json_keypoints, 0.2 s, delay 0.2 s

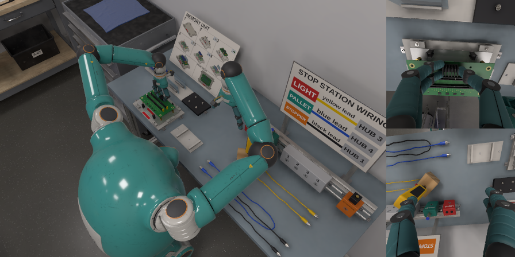R 439 18 260, 0 0 -100, 0 100 0, 126, tips 0 -75 146, 12 74 147, -12 74 147. L 371 432 70, -5 0 -100, 4 -100 -1, 25, tips 0 21 145, 12 -20 147, -12 -21 147. Base. Camera -109 -533 1206, 34 50 -80, 79 -61 -4
{"right": {"points": [439.0, 18.1, 380.1, 438.8, -54.7, 259.9, 439.1, 91.4, 260.3], "thumb": [0.0, -74.9, 145.6], "index": [11.5, 73.7, 146.7], "middle": [-11.5, 73.7, 146.7]}, "left": {"points": [377.3, 431.1, 189.8, 372.4, 409.3, 69.8, 370.4, 454.0, 70.1], "thumb": [0.0, 21.3, 145.5], "index": [11.5, -20.1, 146.7], "middle": [-11.5, -21.0, 146.7]}, "base": [0.0, 0.0, 0.000]}

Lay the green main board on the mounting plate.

{"right": {"points": [438.9, 18.0, 380.0, 438.7, -54.7, 259.8, 439.0, 91.4, 260.2]}, "left": {"points": [376.1, 429.7, 182.3, 372.2, 414.9, 62.3, 371.2, 445.1, 62.4], "thumb": [0.0, 11.7, 142.7], "index": [11.5, -13.7, 145.5], "middle": [-11.5, -13.2, 144.1]}}
